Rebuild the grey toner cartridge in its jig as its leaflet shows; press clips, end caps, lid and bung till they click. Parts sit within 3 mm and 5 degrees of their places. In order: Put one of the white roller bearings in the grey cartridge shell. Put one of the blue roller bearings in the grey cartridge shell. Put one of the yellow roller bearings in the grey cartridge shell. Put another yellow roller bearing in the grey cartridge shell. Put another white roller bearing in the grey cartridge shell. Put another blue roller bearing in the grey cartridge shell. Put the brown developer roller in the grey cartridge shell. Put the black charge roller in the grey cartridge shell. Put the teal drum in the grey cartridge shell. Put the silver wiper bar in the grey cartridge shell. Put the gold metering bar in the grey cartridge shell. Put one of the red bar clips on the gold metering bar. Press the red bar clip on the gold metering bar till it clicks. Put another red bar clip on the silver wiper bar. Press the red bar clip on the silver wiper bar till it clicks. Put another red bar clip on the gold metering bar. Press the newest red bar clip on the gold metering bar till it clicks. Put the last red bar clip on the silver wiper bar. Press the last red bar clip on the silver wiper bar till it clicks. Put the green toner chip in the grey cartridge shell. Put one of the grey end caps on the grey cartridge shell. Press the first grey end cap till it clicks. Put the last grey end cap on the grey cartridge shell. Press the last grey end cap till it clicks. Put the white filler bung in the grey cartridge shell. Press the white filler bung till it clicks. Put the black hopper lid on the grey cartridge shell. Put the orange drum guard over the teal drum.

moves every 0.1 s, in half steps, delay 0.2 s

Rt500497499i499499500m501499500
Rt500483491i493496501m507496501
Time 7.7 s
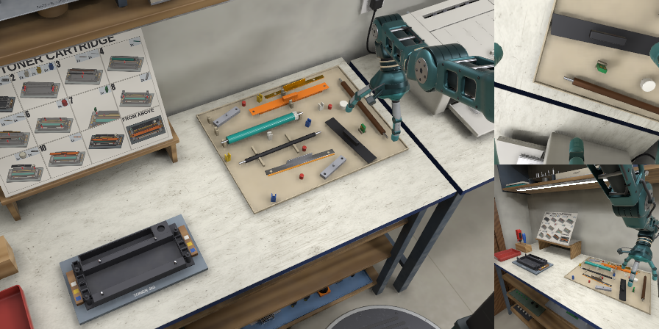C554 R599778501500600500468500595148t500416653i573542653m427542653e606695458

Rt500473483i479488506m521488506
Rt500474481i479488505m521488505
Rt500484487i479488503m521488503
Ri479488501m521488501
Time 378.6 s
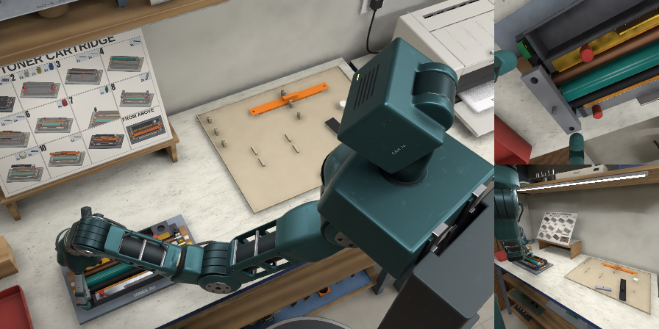C554 R421797390503600498587496450148t500429650i599557634m436537653e496762378

Rt500502500m502499500
Rt500503500
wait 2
R500492500
R500484500
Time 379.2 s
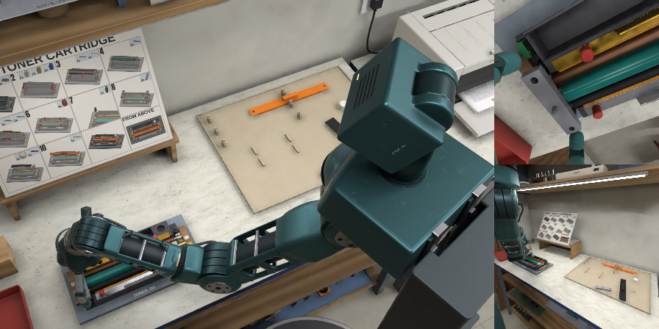C554 R421797390503600498587496450148t500433652i599557634m440535652e496762378

R500480500t500499500
R502482501
hold
hold
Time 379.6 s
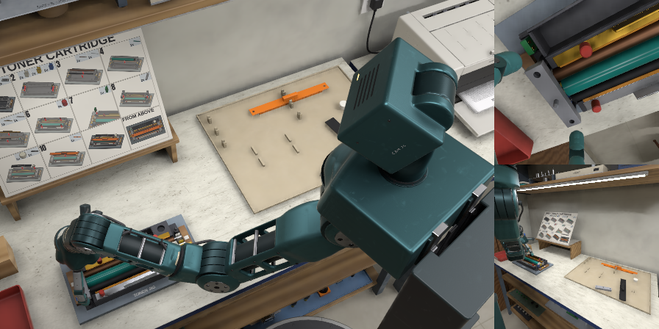C554 R421794390503600498587496450148t500434653i599557634m440535652e495761378

R500500500
hold
Rt500505500m509495500
Rt500523501m520488501
Rt500523501m520488501
Rt500519500m517490500
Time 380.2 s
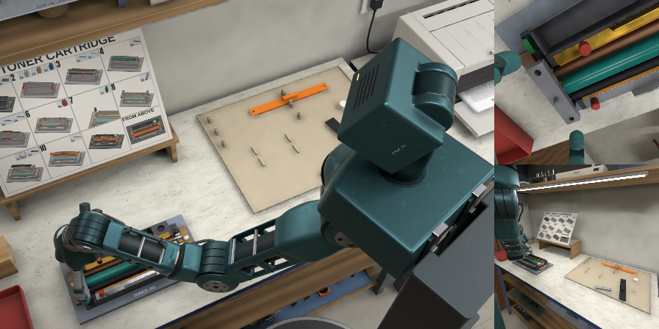C554 R421793390503600498587496450148t500434653i599557634m442534653e495761378

Rt500511498m509495499
Rt500507497
hold
Rt500501499
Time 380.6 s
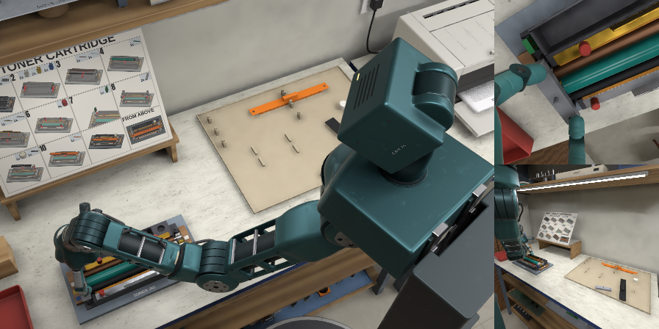C554 R421793390503600498587496450117t500458653i599557634m462522653e495761378

Rt500498501
Rt500497502
Rt500497502
Rt500498501
hold
R498500499
R495500494
R491500486
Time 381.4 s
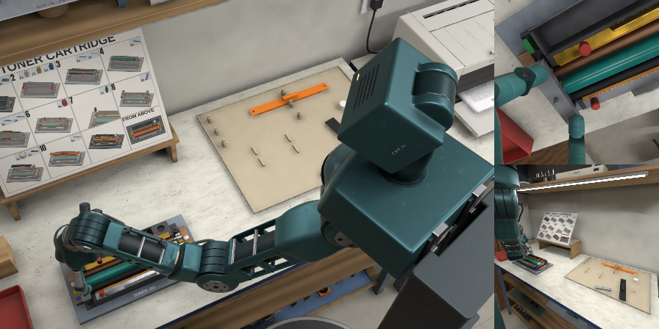C554 R421793390503600498587496450114t500459653i599557634m464521652e495761378

hold
R498502496
R500508500
R500514500
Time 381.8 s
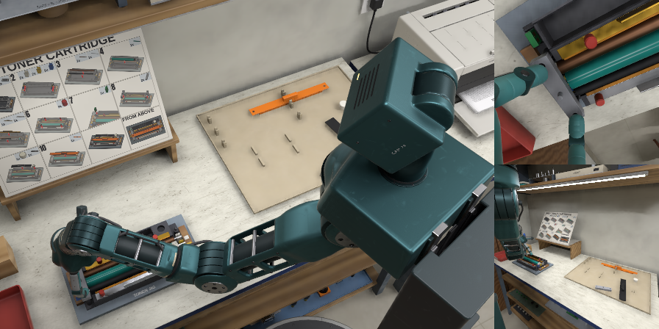C554 R419793388503600498587496450114t500459653i599557634m464521652e494760377

R500518500t500501499
R500522500t500503498
R502522501t500506497m501499501
Rt500508496
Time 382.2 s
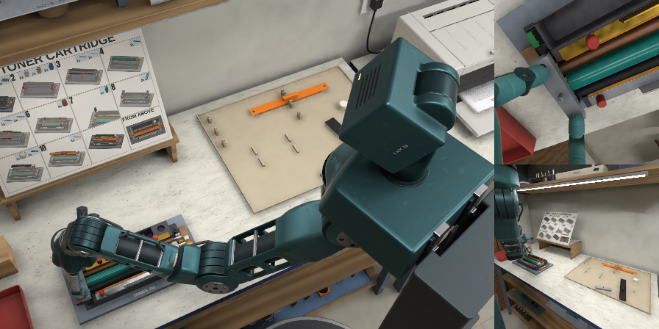C554 R419794388502600498587497450114t500460652i599557634m464521652e494760377

Rt500510497m502499502
R502518501t500502501
R502516501t500494504m501500503
R503510502t500491504m499500503
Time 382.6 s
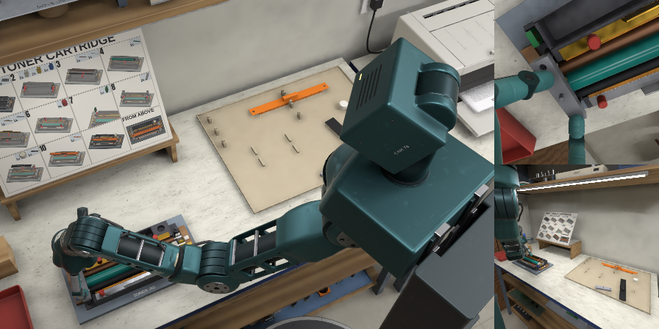C554 R419794388502600497587497450107t500468648i599557634m465520652e494760377

R502504504t500490503m498501503
R502500501t500488503m496502502
R502496501t500489502m496502500
R502496501m496503498
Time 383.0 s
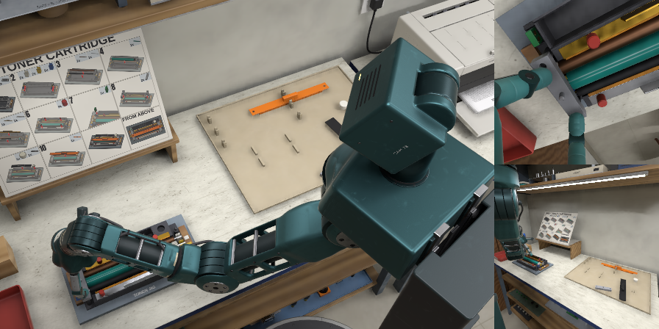C554 R419794388502600497587497450111t500463652i599557634m466520654e494760377

Rt500500499m499501497
Rt500505499m501499499
Rm502499500
Rt500496500i497498502m509495500
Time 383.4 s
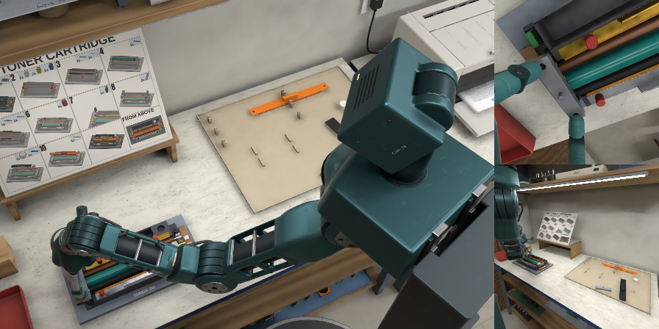C554 R419793388503600498587496450119t500454653i599557634m463522652e494760377

Rt500514500i486492512m511493500
Ri482489514
Rt500513500i481489513
Ri480489511
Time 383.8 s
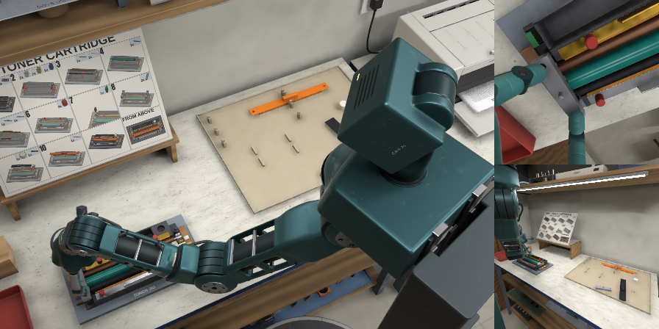C554 R419793388503600498587496450101t500463653i592553640m471517653e494760377

Ri480488509
Ri479488507
Ri479488505
Ri479488503
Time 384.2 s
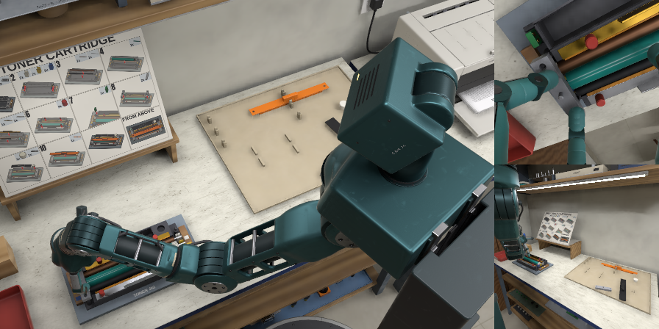C554 R419793388503600498587496450077t500470653i571541653m474515653e494760377

Ri479488501
Ri482490500
Ri486492498
Ri490494497
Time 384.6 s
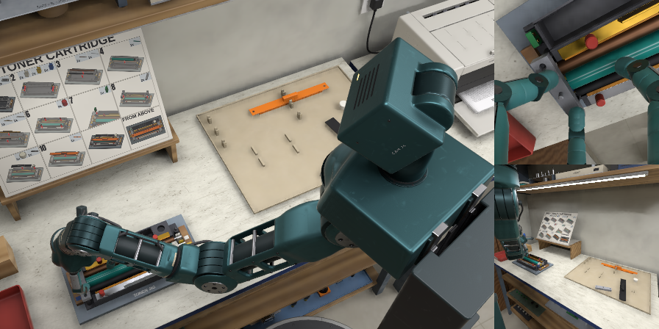C554 R419793388503600498587496450055t500471653i542524658m474515653e494760377

R500498500i493496497
R502486501500502500500i494496497
R506470505500504500500i495497497
R520450520500512500500i497498498
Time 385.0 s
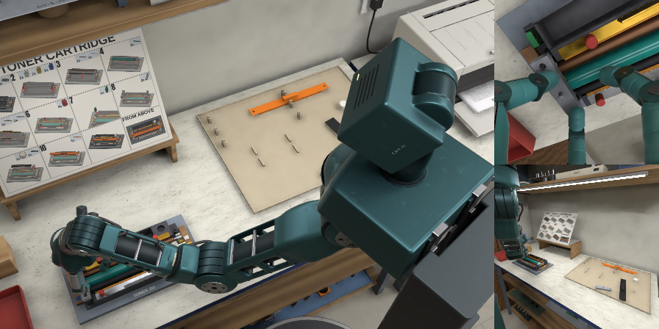C554 R419793388503600498587496450045t500471653i529517655m474515653e494760377

R536436539500520500500
R557442561500526500500
R576460580500528497500
R585480587500526497500
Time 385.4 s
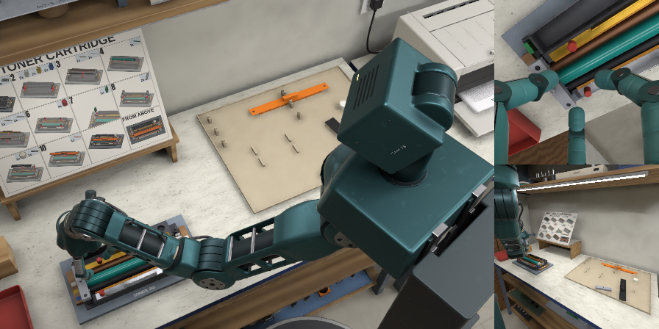C554 R425781394502600498581497441042t500471653i525515653m474515653e493759379

R587492588500522497500
R587500585500518497500
R582502581501514498500
R563508563501508498500
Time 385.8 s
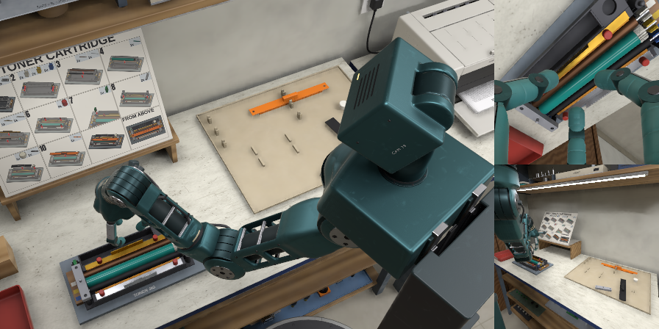C554 R443777412502600497569496427042t500471653i525515653m475515653e499763387

R541510539500504497500
R519508519
hold
hold
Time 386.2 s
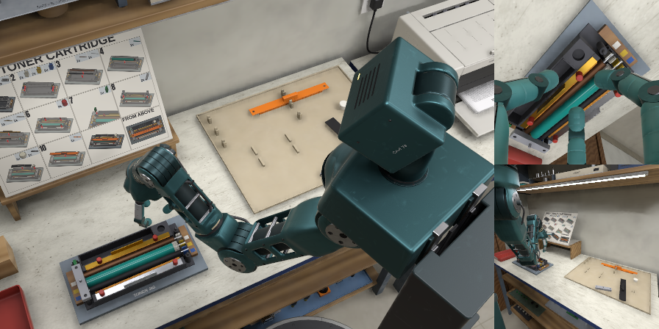C554 R455779423502600496564496424042t500471653i525515653m475515653e507767393

hold
B499500499
B492500493
B480500482
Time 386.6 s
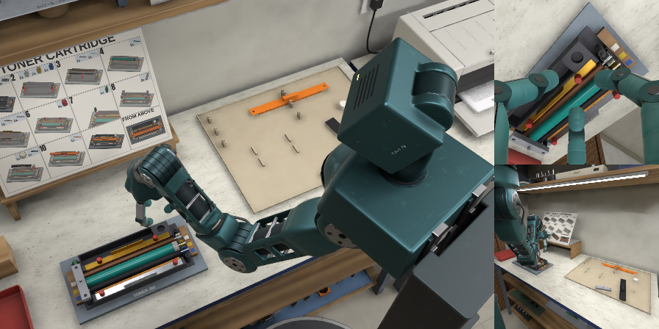C554 R455779423503600497564496424042t500471653i525515653m475515653e507768393

B465501469
R508494496 B453502458
B445502451
R504496498502502501500 B440503448
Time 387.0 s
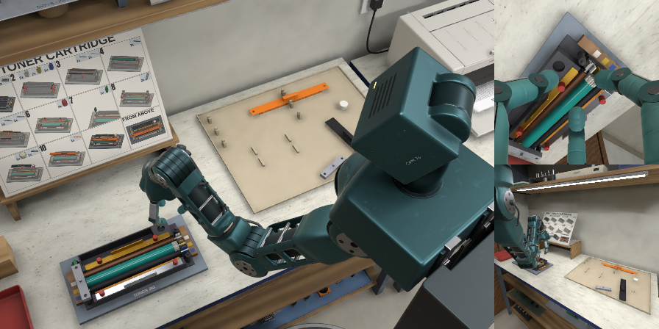C554 R466779423503600496559495419042t500471653i525515653m475515653e514768390

R500500500 B440503446
B443503449
B451502457
B462501467
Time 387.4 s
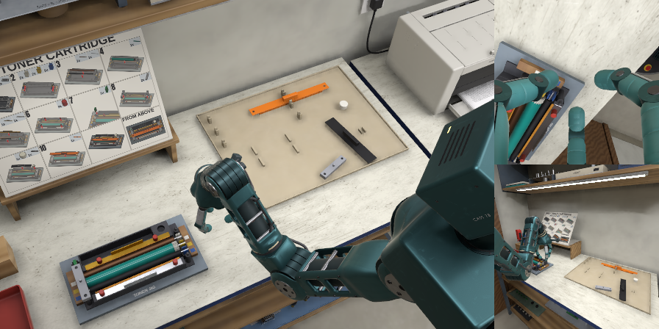C554 R494779418502600497545496411042t500471653i525515653m475515653e535768378

R496502502 B475501478
B490500489
R494504505 B506500490
B521500477
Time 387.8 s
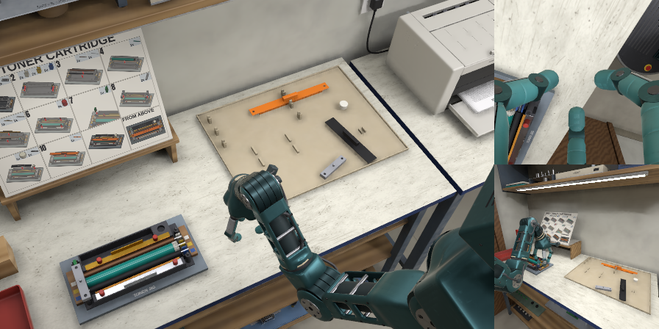C554 R509778412501600497537496407042t500471653i525515653m475515653e548768368

R498504506 B535499458
R501504508 B546498443
B554497434
B559496429
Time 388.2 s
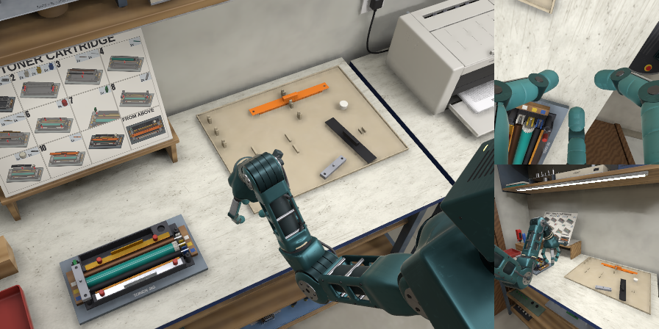C554 R512778428501600497529497404042t500471653i525515653m475515653e549768377

B560496429
B557496434
B549497442
B539498455
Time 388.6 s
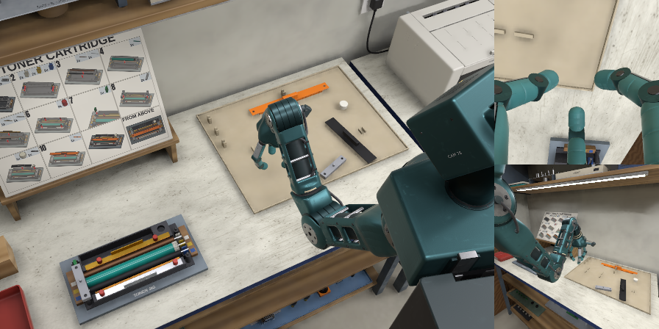C554 R529779467501600496509496401042t500471653i525515653m475515653e553768408

B526499471
B512499487
R496496492
hold
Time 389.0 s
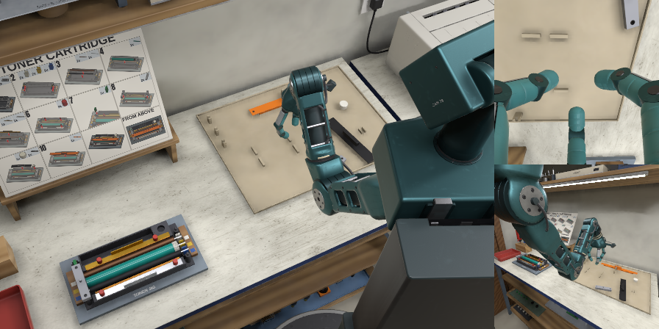C554 R542779488500600495497495400042t500471653i525515653m475515653e560768429

hold
hold
hold
hold
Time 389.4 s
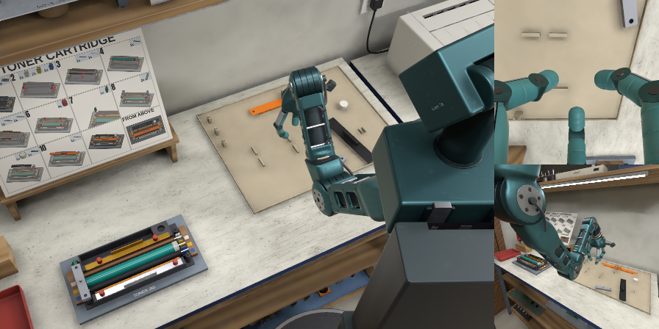C554 R541779486500600496497496400042t500471653i525515653m475515653e560768430

hold
R517496493 B500500500
R540494489500502500500
R569496483502506501500
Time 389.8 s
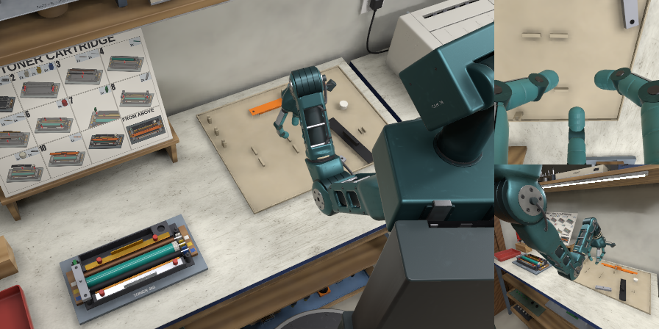C554 R541779486500600496497496400042t500471653i525515653m475515653e560768430

R590504479503510500500
R591530477503514500500
R581558480501518498500
R560580489501520498500
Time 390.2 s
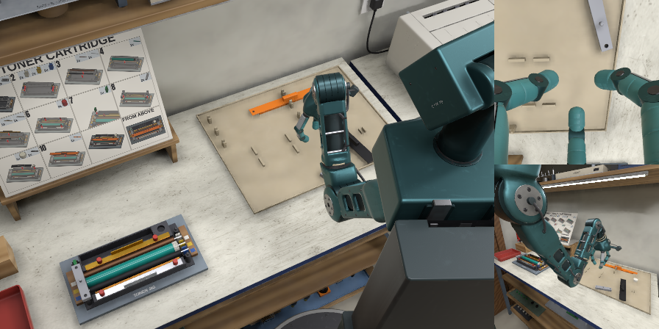C554 R557779482500600498492498400042t500471653i525515653m475515653e567771427

R538586498504520498500
R520572500504514498500
R510548500503508500500
R503524500
